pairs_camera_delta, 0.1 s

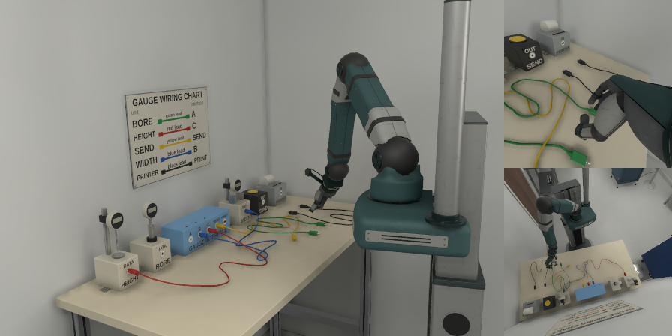R 227 163 1827, -45 85 27, 38 -9 92, 15, tips 17 26 106, 17 68 108, 6 43 74. Base. Camera 626, -3 -98 -22

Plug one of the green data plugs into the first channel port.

position x=+21 y=+20 z=+1 rotation rx=+5.1 ry=-0.5 rz=-1.6 grip=+1 thumb thumb_x=+0 thumb_y=+0 thumb_z=+0 index index_x=+0 index_y=+0 index_z=+0 middle middle_x=+0 middle_y=+0 middle_z=+0 | base forward=+0 left=+0 turn_left=+0.0
